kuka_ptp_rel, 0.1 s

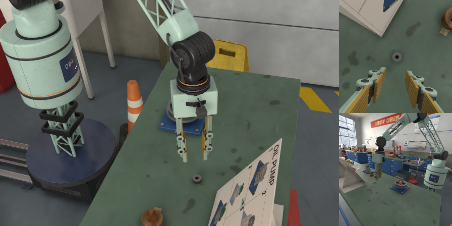R joints 29 51 83 -5 43 -138, 829 -462 81, 2 -8 -100, -92 -39 1, 48. Torso joints 155. Camera 1037 -1242 952, -25 71 -66, 95 29 -5

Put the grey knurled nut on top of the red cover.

PTP_REL {A1 0.58, A2 1.56, A3 -3.03, A4 0.42, A5 2.69, A6 -1.05}
